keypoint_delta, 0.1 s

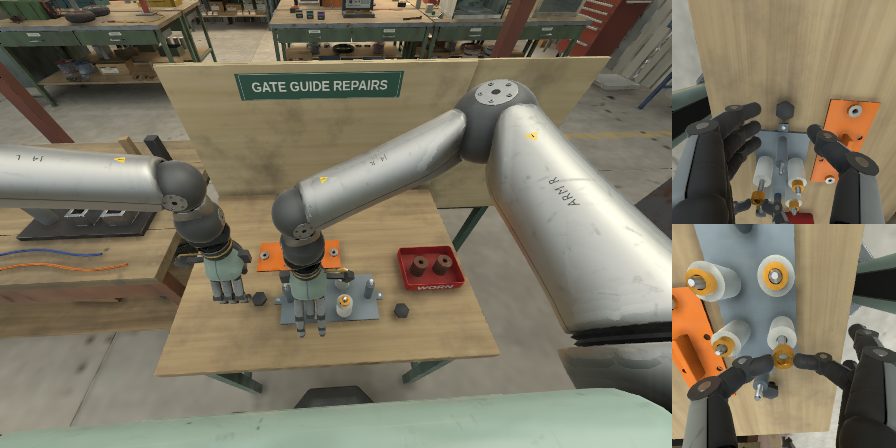R -57 577 240, 0 100 -1, 6 -1 -100, 19, tips 0 -20 129, 23 79 145, 0 17 130, -23 78 144. L -234 552 270, -1 100 -1, -5 1 100, 53, tips 0 36 145, 23 -34 147, 0 -35 147, -23 -35 147. Base. Camera 1523, 0 77 64, 100 0 0

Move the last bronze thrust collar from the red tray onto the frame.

R502501501499501486497501515t500506497i500500500m500491495r500500500 L501500500499500505500499496t500501500i500500500m500500500 B500500500
